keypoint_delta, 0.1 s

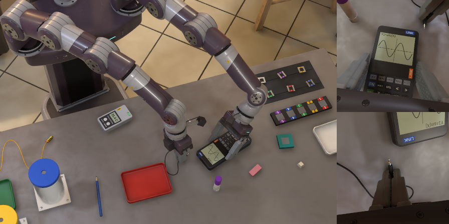R 84 1680 824, 15 97 -20, 55 -25 -79, 6. L 217 1667 856, -45 77 -45, -59 11 80, 79. Camera 1695, 2 86 51, 100 -2 0

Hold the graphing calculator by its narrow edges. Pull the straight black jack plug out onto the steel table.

R500500500504499495498502503 L500501499507498492494500510
